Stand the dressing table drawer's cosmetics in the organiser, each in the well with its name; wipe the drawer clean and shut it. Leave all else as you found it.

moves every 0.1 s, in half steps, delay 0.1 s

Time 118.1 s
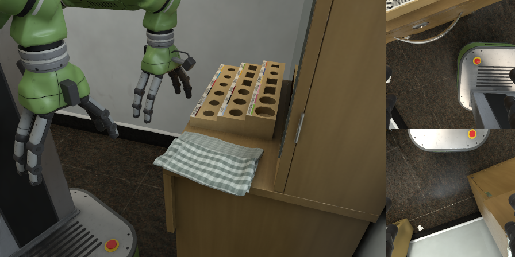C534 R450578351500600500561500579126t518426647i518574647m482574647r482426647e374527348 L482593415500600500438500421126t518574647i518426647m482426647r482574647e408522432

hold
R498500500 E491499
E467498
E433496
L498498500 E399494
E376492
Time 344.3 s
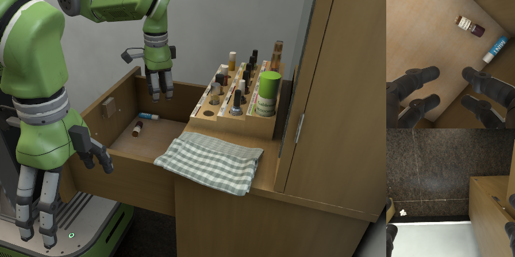C534 R455586333500600500530500595126t519426646i518574647m482574646r482426647e398542382 L476603443499600510472490596024t519520647i518480647m482480647r482520647e418547485

L484542522543548524500
L484540524543544529500
L483540526542542533500
L482542529539538538500e543488444
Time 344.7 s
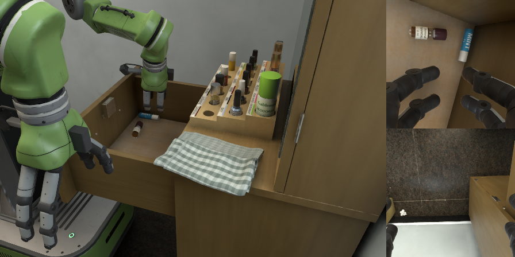C534 R455586333500600500530500595126t519426646i518574647m482574646r482426647e398542382 L473612448491591541510460591024t519520647i518480647m482480647r482520647e424547477

L481544531539534542500e548480439
L477546539535528544500e545486444
L472546544532522540500
L475534541522514529500
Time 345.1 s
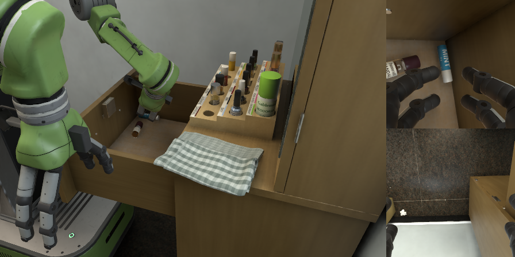C534 R455586333500600500530500595126t519426646i518574647m482574646r482426647e398542382 L469620456480571568545445570024t519520647i518480647m482480647r482520647e434544465

L481520533509508516500
L486510521502502506500
hold
L499500503
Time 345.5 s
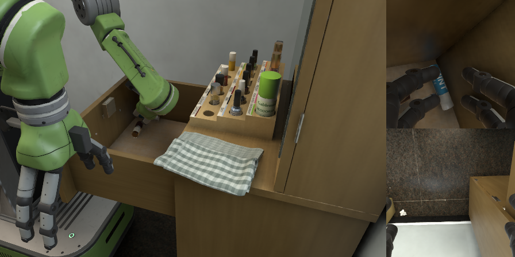C534 R455586333500600500530500595126t519426646i518574647m482574646r482426647e398542382 L464625463476560576558446561024t519520647i518480647m482480647r482520647e436546463

hold
hold
hold
Lt500494500i500506500m500505500r500495500
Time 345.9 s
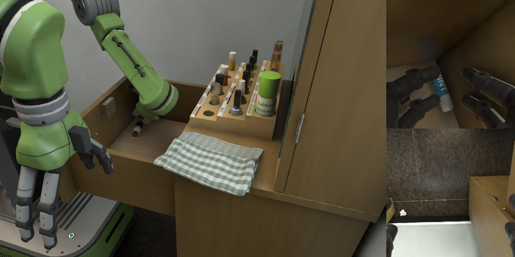C534 R455586332500600500530500595126t519426646i518574647m482574646r482426647e398542382 L464626463475560576558446561024t519520647i518480647m482480647r482520647e436546463

hold
Lt500494500i500506500m500505500r500495500
Lt500499500i500502500
Lt500495498i500506498m500506498r500494498
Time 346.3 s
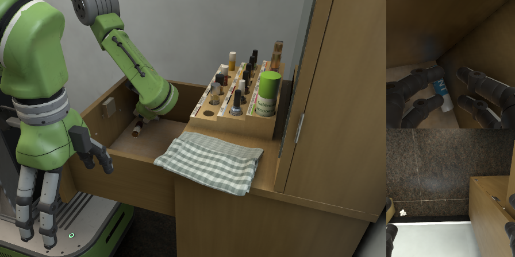C534 R455586333500600500530500595126t519426646i518574647m482574646r482426647e398542382 L464626463476560576558446561012t519513647i518485647m482485647r482516647e436546463

Lt500499500i500502500m500502500r500498500
L499504503t500497499i500504499m500504499r500496499
L498518507t500494498i500509497m500508497r500492497
L498526507t500501500i500499500m500500501r500500501
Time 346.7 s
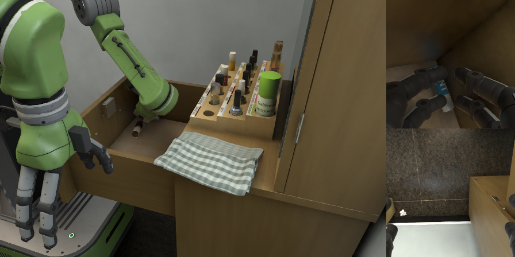C534 R455586333500600500530500595126t519426646i518574647m482574646r482426647e398542382 L464626463475560576558446561006t519511646i518489646m482489646r482512646e436547463

L498528507i500497501r500502501
L501520504
L499510503
L493504479m500499500
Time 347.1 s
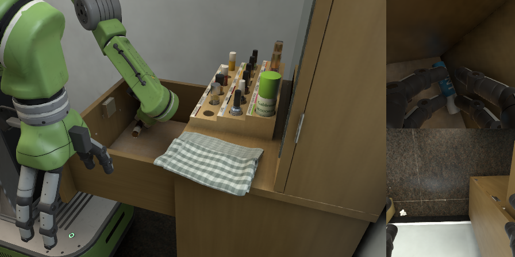C534 R455586333500600500530500595126t519426646i518574647m482574646r482426647e398542382 L464631464475560576558446561008t519512646i518488646m482489647r482513647e437549462

L481502439
L478490423r500496499e511478442
L485466452r500495499e495484477
L494458487e488494508
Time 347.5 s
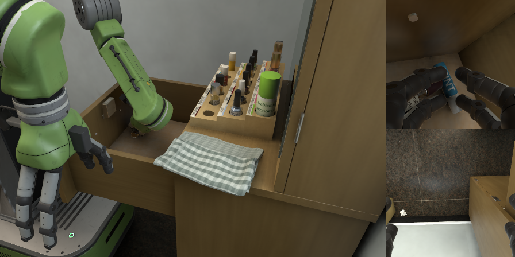C534 R455586332500600500530500595126t519426646i518574647m482574646r482426647e398542382 L461630453476560576558446561008t519512646i518488646m482488647r482513647e439547454

Lr500499500e493494511
L498492507
hold
L500498500
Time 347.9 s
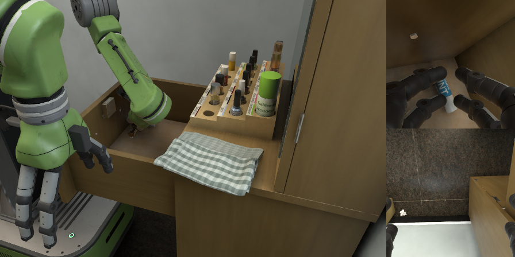C534 R455586333500600500530500595126t519426646i518574647m482574646r482426647e398541382 L461626452476560576558446561008t519512646i518488646m482488647r482512647e437546456

hold
hold
hold
hold
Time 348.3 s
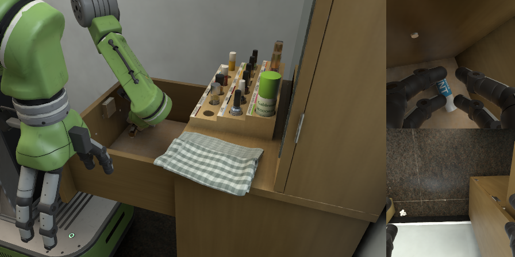C534 R455586332500600500530500595126t519426646i518574647m482574646r482426647e398541382 L461626452476560576558446561008t519512646i518488646m482488647r482512647e437545456

hold
L500486487t500502500i500497500m500497500r500503500
L500474475496502501500t500508500i500492500m500492500r500509500
L503482463478508505500t500510500i500490500m500490500r500511500
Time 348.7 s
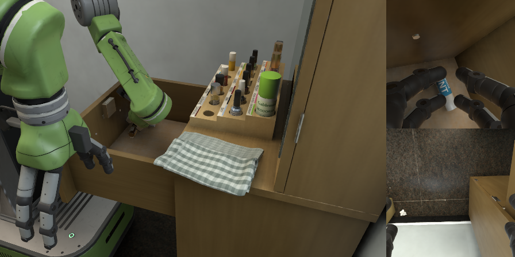C534 R455586333500600500530500595126t519426646i518574647m482574646r482426647e398541382 L461624450476560576558446561011t519513646i518487646m482487647r482513647e437545455

L503498463459514511500
L507500470447520512500m500495500
L510494478445524513500i500498500
L507494483448530514500
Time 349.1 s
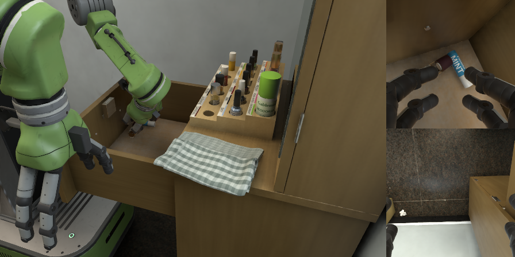C534 R455586333500600500530500595126t519426646i518574647m482574646r482426647e398541382 L463623443479579558568470567029t519522646i518478647m482478647r482523647e433546461

L506496486452534513500
L503500489454540513500
L499502490456542514500
L496504493461546516500
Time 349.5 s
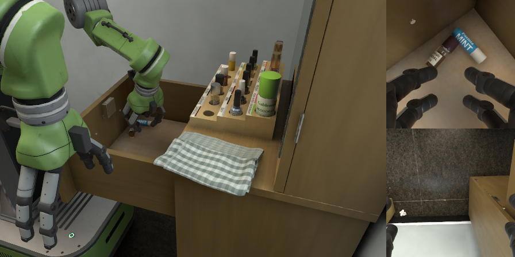C534 R455586333500600500530500595126t519426646i518574647m482574646r482426647e398541382 L464623439482593533586498552029t519523646i518477647m482477647r482523647e425552474

L494504495463548516500
L494502495465550515500
L491502497465548515500
L485506500468544512500
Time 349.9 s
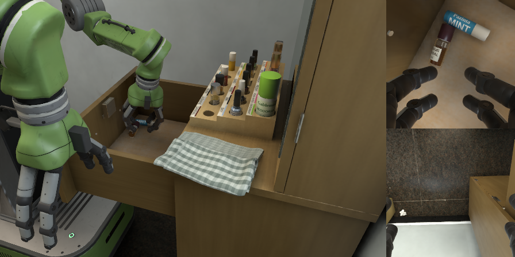C534 R455586333500600500530500595126t519426646i518574647m482574646r482426647e398541382 L463624436478597512597520513029t519523646i518477647m482477647r482523647e421556482

L480512504472538511500
L477516507481526506500
L478518509490514503500
L485512507
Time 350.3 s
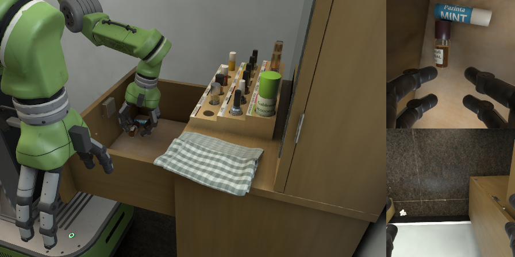C534 R455586333500600500530500595126t519426646i518574647m482574646r482426647e398541382 L459627437475597503596526491029t519523646i518477647m482477647r482523647e418558485

L495504504498500501500
hold
hold
L503484495
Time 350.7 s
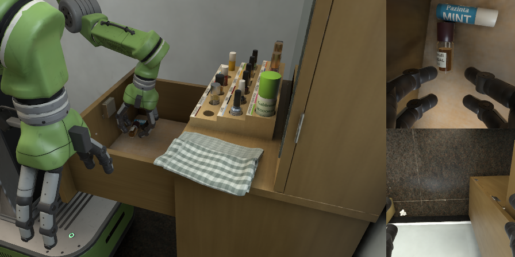C534 R455586333500600500530500595126t519426646i518574647m482574646r482426647e398541382 L458628437474597502596526490029t519523646i518477647m482477647r482523647e416559486

L506472492501500502500
L508486493502502512500
L507510502501502523500
L497518509502500520500
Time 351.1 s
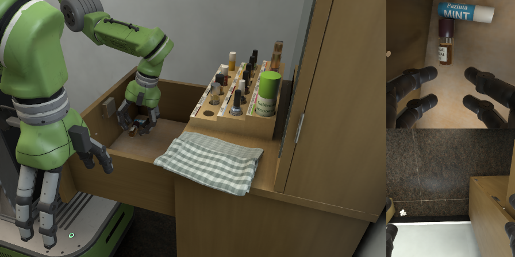C534 R455586333500600500530500595126t519426646i518574647m482574646r482426647e398541382 L459625436469595504594531489029t519523646i518477647m482477647r482523647e419557484

L488512514501500510500
L488504510
L494500506500500500500
hold
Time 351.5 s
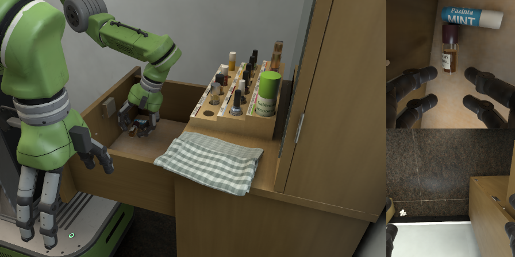C534 R455586333500600500530500595126t519426646i518574647m482574646r482426647e398541382 L457627438462592504592538489029t519523646i518477647m482477647r482523647e421557483

hold
L500500500
hold
hold
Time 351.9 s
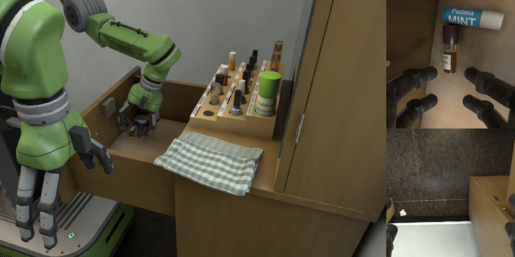C534 R455586333500600500530500595126t519426646i518574647m482574646r482426647e398541382 L457627438462592504592538490029t519523646i518477647m482477647r482523647e421557483

L498500501
hold
L500500500
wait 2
L495506504
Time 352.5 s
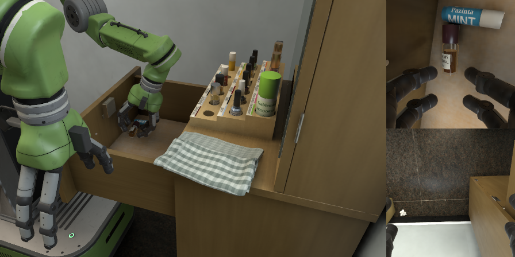C534 R455586333500600500530500595126t519426646i518574647m482574646r482426647e398541382 L457628438462592504592538490029t519523646i518477647m482477647r482523647e422557483

L492514507
L490522507
L490522509
L490520507
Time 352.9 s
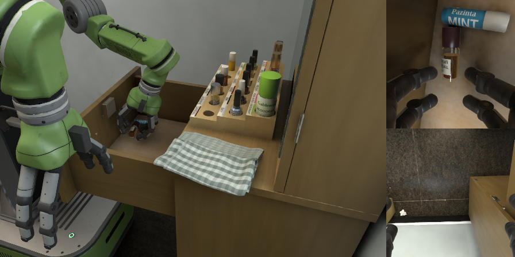C534 R455586333500600500530500595126t519426646i518574647m482574646r482426647e398541382 L456631439462592504592538490029t519523646i518477647m482477647r482523647e421558483

L492518507
hold
L497504503
Lt500502501
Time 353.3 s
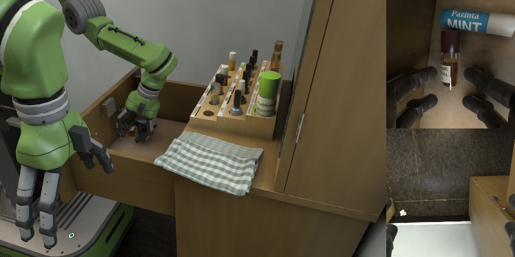C534 R455586333500600500530500595126t519426646i518574647m482574646r482426647e398541382 L455634440462593504592538490028t519521646i518477647m482477647r482523646e420559484

hold
Lt500499501i500503500m500503500r500498500
Lt500497501i500505500m500505500r500496500
Lt500496501m500505500
Lt500496500i500505500m500505500r500496500
Lt500496500i500505500m500505500r500496500
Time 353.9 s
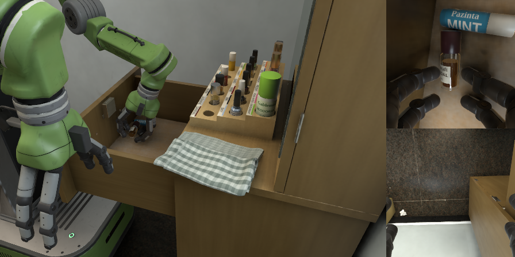C534 R455586333500600500530500595126t519426646i518574647m482574646r482426647e398541382 L455634440462593504592538490021t519518646i518481647m482481647r482520646e420559484

Lt499500500i500501500m500505500r500496500
Lt500501500m500505500r500496500
Li500500499m500505500r500496500
Lm500505499r500496500
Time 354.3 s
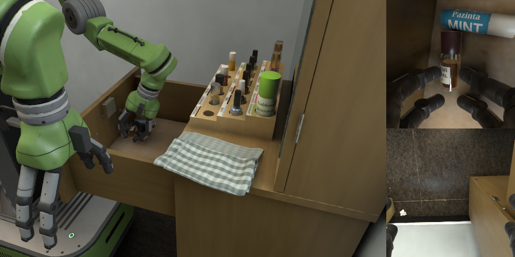C534 R455586333500600500530500595126t519426646i518574647m482574646r482426647e398541382 L455634440462592504592538490019t518516646i518482647m482487647r482515646e420559484

Lm500506500r500495500
Lm500505500r500495500
Lm500505500r500495500
Lr500495500
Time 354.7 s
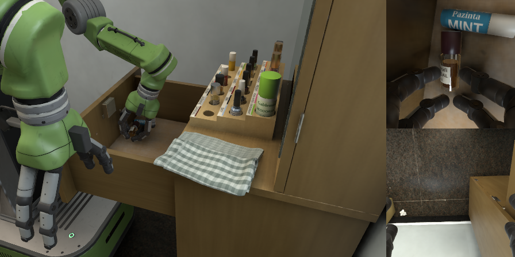C534 R455586333500600500530500595126t519426646i518574647m482574646r482426647e398541382 L455634440462592504592538490019t518516646i518481646m482492647r482510646e420559484

Lr500495500
Lt500497499i500506498m500506497r500495497
Lt500492497i500512496m500513494r500489494
Lt500489496i500517494m500517491r500485491
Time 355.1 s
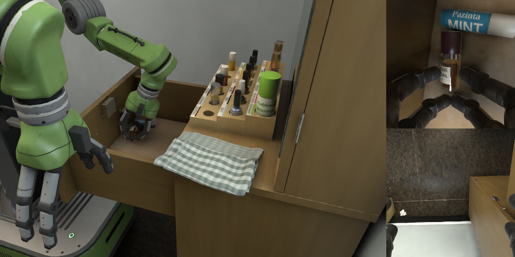C534 R455586333500600500530500595126t519426646i518574647m482574646r482426647e398541382 L455634440462592504592538490018t518516646i518482646m482494647r482507647e420559484

Li500515495
Lt500490496m500516492
hold
Lt500490496i500515494r500485493
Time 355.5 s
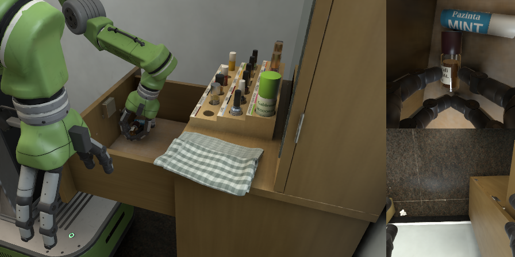C534 R455586333500600500530500595126t519426646i518574647m482574646r482426647e398541382 L454634440462592504592538490015t518515646i518484646m482496646r482506646e420559484

L502500499
L511500488
L521498474
L531498465
L534498462
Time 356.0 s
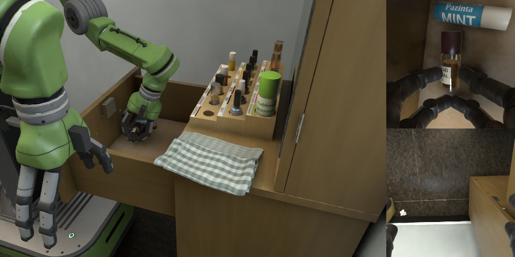C534 R455586333500600500530500595126t519426646i518574647m482574646r482426647e398541382 L457634437462592504592538490015t518515646i518484646m482496646r482506646e422559482

L529498466
L521498474
L510500486
hold
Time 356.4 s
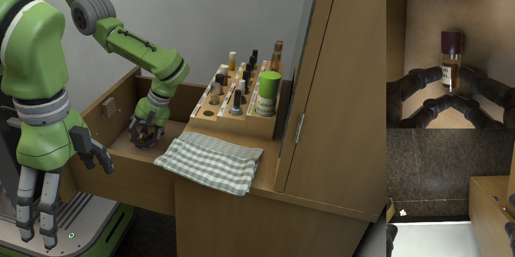C534 R455586333500600500530500595126t519426646i518574647m482574646r482426647e398541382 L463634430462592505592539490015t518515646i518484646m482496646r482506646e429557476

L500498500
hold
Lt500492497i500511496m500512494r500489495
Lt500497499i500504499m500504498r500496498
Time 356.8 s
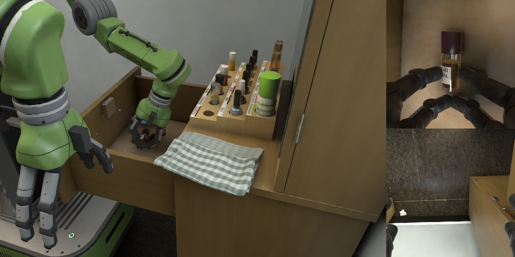C534 R455586333500600500530500595126t519426646i518574647m482574646r482426647e398541382 L463634429462592504592538490015t518515646i518484646m482496646r482506646e430557475

Lt500501500i500499500m500499500r500501500
Lt500501500i500499500m500499500r500501500
L499500503t500502500i500498500m500498500r500502500
Lt500502500i500498500m500498500r500502500
Lt500506500i500494500m500493500r500507500
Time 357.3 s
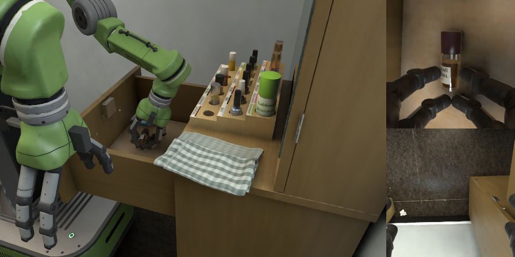C534 R455586333500600500530500595126t519426646i518574647m482574646r482426647e398541382 L463634430462592504592538490020t518517646i518481646m482493646r482509646e430557475

Lt500510500i500493500m500486500r500513500
Lt500511501i500495500m500486500
Lt500511501i500499500
Lt500510502i500502500
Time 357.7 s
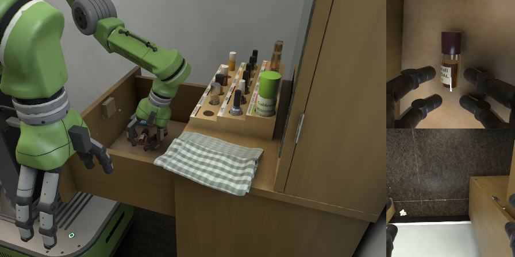C534 R455586333500600500530500595126t519426646i518574647m482574646r482426647e398541382 L463634430462592504592538490031t518522645i518475646m482480646r482521646e430557475

Lt500510502
Lt500510502
Lt500506502
Lt500503501i500503499m500503499r500498499
L501500502t500497501i500508498m500508498r500492498
L506482505t500494499i500513496m500513496r500487496
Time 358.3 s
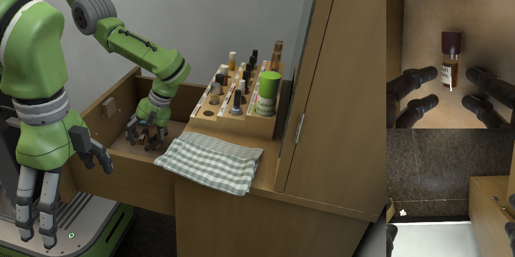C534 R455586333500600500530500595126t519426646i518574647m482574646r482426647e398541382 L464634430462593504592538490027t518523645i518480646m482480646r482520645e430557475

L510466512496500495500t500491498i500514495m500514495r500486495
L500464534490500476500t500502501i500493502m500492502r500508502
L486474557490500461500
L490486554495500464500
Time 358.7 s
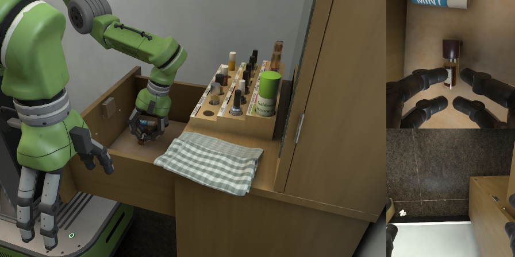C534 R455586332500600500530500595126t519426646i518574647m482574646r482426647e398541382 L465628434473596501596527489018t518519645i518486644m482486644r482514644e425557480

L502498533503500476500
L507504515
L504502505503500497500
hold
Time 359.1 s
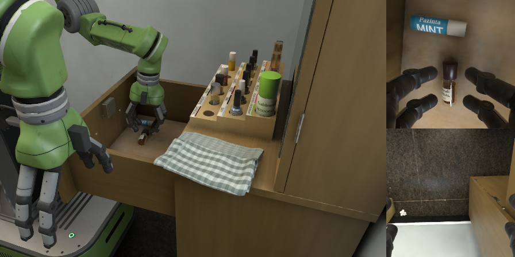C534 R455586333500600500530500595126t519426646i518574647m482574646r482426647e398541382 L465628440487599501599513489030t518523646i518477646m482477646r482523646e414560488

hold
hold
hold
hold
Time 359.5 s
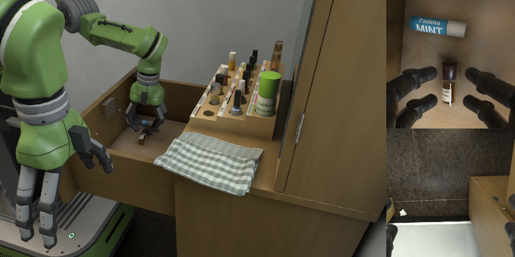C534 R455586333500600500530500595126t519426646i518574647m482574646r482426647e398541382 L465628440487599501599513489030t518523646i518477646m482477646r482523646e414560488

hold
hold
hold
L495508504
L492518502500502500500
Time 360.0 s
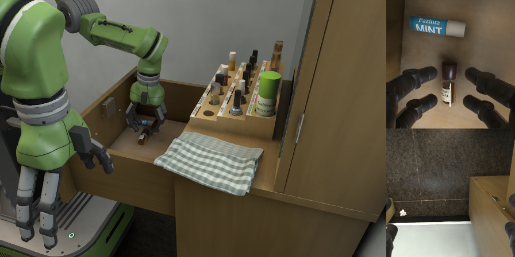C534 R455586333500600500530500595126t519426646i518574647m482574646r482426647e398541382 L465628440487599501599513489030t518523646i518477646m482477646r482523646e414560488

L492524502
L496524499498502501500
L496522501
L496520501
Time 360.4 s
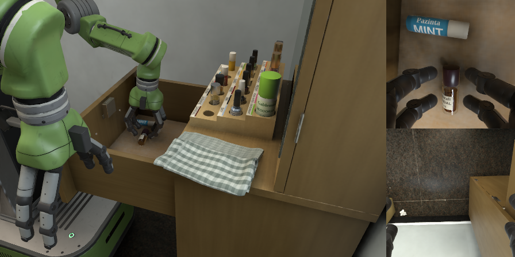C534 R455586333500600500530500595126t519426646i518574647m482574646r482426647e398541382 L464632440487599501598513488030t518523646i518477646m482477646r482523646e414561489

L496512501
hold
hold
hold
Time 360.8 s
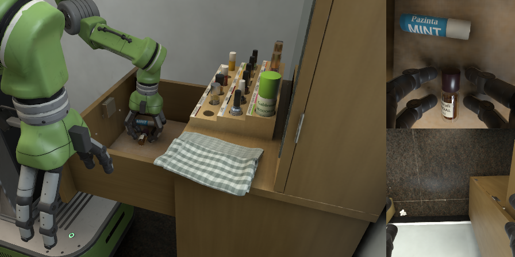C534 R455586333500600500530500595126t519426646i518574647m482574646r482426647e398541382 L464635440487599501598513487030t518523646i518477646m482477646r482523646e414561489

Lt500498500i500502500m500502500r500498500
Lt500496500i500505500m500505500r500496500
hold
Lt500496500i500505500m500505500r500496500
Lt500496500i500505500m500505500r500496500
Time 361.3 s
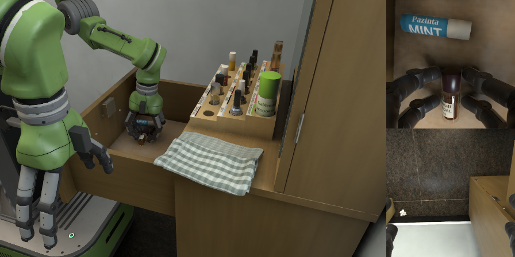C534 R455586333500600500530500595126t519426646i518574647m482574646r482426647e398541382 L464635440487599501598513487022t518520646i518481646m482481646r482520646e414561489

Lt500496500i500505500m500505500r500496500
Lt500501500i500501500m500501500r500499500
Lt500496498i500507497m500507497r500493497
Lt500492497i500513495m500513495r500487495
Lt500489496i500516493m500516493r500484494
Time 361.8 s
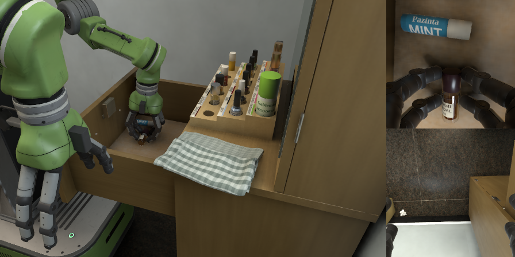C534 R455586333500600500530500595126t519426646i518574647m482574646r482426647e398541382 L463635440487599501598513487019t518518646i518483647m482483647r482518647e414561489

hold
hold
Lr500484494
L500496500
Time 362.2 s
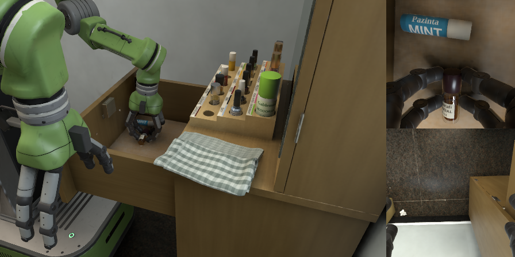C534 R455586333500600500530500595126t519426646i518574647m482574646r482426647e398541382 L463635440487599501598513487016t518517646i518485646m482485646r482518646e414561489

L508478498499502498500
L517458495500504494500
L532436488505516482500
L543424482507530468500
